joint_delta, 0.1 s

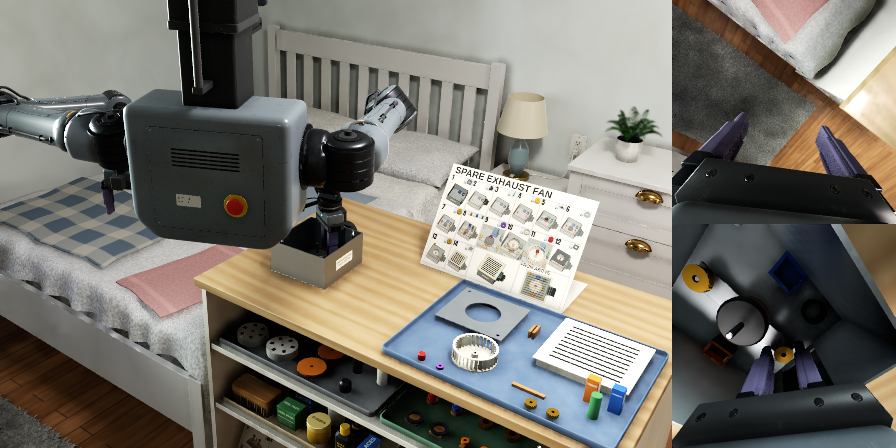R joints 95 10 -133 80 -49 9 -142, 525 -110 38, 2 -1 -100, 83 56 1, 30. L joints 106 83 -113 128 -83 -3 -46, 331 401 182, 1 0 -100, 0 -100 0, 94. Torso joints 491. Base. Camera -1273 -488 1004, 88 18 -44, 20 -98 2

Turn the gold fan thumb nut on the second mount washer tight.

R500500500500500500500470
